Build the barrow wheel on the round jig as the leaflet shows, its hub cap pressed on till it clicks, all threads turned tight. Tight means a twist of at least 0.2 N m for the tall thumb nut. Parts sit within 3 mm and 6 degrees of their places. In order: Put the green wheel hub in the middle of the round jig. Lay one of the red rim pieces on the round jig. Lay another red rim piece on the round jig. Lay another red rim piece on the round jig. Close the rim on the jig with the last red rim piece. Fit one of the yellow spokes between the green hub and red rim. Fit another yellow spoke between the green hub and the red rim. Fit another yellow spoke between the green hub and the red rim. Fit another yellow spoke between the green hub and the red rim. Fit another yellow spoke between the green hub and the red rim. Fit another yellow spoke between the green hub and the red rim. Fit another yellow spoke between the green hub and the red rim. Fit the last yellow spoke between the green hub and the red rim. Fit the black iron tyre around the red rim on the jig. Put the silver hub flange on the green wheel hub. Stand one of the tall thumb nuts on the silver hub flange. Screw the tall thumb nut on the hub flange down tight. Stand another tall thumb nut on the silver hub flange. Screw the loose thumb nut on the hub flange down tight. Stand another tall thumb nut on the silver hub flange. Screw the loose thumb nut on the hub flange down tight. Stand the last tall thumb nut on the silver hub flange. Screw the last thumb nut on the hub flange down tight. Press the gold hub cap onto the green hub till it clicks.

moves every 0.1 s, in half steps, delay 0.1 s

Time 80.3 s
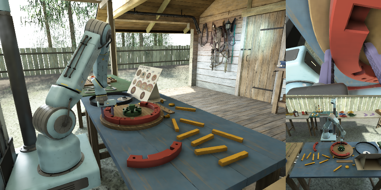C515 R439599487508598481590501543047e451484449

R497472497
R500450494500506500500
R507432491500514500505
R522442474500534500500
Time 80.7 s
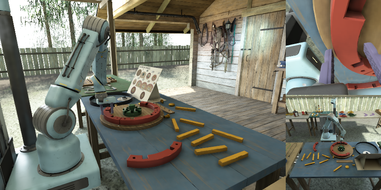C515 R439591486508598480592501540048e448478441

R536466460503556501500
R547486450503572501500
R552496441504580499500
R556500440504584499500
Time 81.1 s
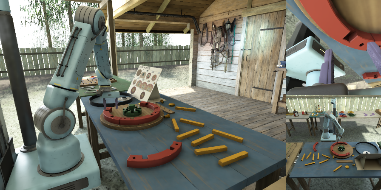C515 R448584477499598481600500496052e448473430

R556502440504584499500
R555502442504582499500
R556500440503584497500
R559500441503584497500
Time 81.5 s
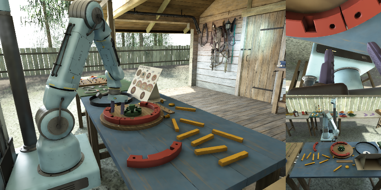C515 R460584463490599488577500436052e448470420

R559502441501586497500
R557502442500584496500
R557500442500584496500
R557500442500582496500
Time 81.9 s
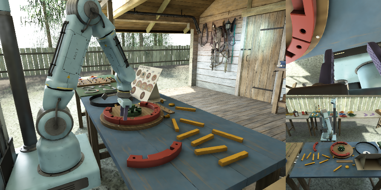C515 R472584452487599496529500404052e448469415

R560502440499584496500
R560502440499584496500
R560500440498584494500
R560500438496584495500
